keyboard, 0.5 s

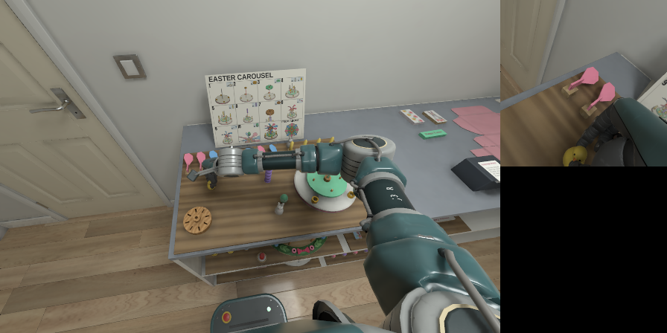R -149 576 379, -16 98 -10, -52 0 86, 6, tips 15 31 124, 16 59 126, 6 44 74, -10 40 66, -21 39 59. Base. Camera 619, 0 79 62, 100 0 0

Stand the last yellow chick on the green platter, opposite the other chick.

> d21 r41 s2 e4 x6 thumb 0 5 -1 index 1 -5 -1 middle 0 0 -4 ring 0 0 -4 little 0 0 -3
